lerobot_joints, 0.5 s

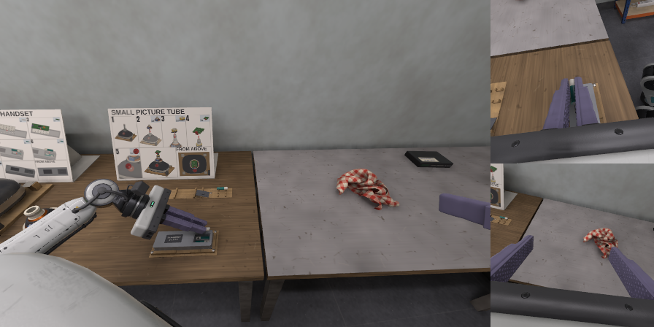R joints 49 67 -10 142 -97 78 30, 426 -186 370, 70 46 -54, 56 -83 1, 128. L joints -36 47 29 120 -81 67 -64, 347 286 73, 39 -69 -60, -87 -49 -1, 10. Torso joints 348. Base. Head 27 39. Camera 146 39 548, 69 35 -63, 45 -89 0
{"right_j1.pos": 48.9, "right_j2.pos": 67.2, "right_j3.pos": -10.1, "right_j4.pos": 141.9, "right_j5.pos": -97.4, "right_j6.pos": 78.0, "right_j7.pos": 30.2, "right_grip.pos": 100, "left_j1.pos": -35.5, "left_j2.pos": 46.9, "left_j3.pos": 28.7, "left_j4.pos": 120.1, "left_j5.pos": -80.6, "left_j6.pos": 66.6, "left_j7.pos": -64.2, "left_grip.pos": 7, "t1.pos": 347.9, "forward.pos": 0.0, "left.pos": 0.0, "turn_left.pos": 0.0, "pan.pos": 27.0, "tilt.pos": 39.0}

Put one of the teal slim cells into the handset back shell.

{"right_j1.pos": 48.9, "right_j2.pos": 67.2, "right_j3.pos": -10.1, "right_j4.pos": 142.0, "right_j5.pos": -97.4, "right_j6.pos": 78.0, "right_j7.pos": 30.2, "right_grip.pos": 100, "left_j1.pos": -38.8, "left_j2.pos": 44.1, "left_j3.pos": 29.3, "left_j4.pos": 121.2, "left_j5.pos": -81.3, "left_j6.pos": 66.5, "left_j7.pos": -66.9, "left_grip.pos": 6, "t1.pos": 347.8, "forward.pos": -0.2, "left.pos": 0.0, "turn_left.pos": 0.0, "pan.pos": 27.1, "tilt.pos": 38.9}
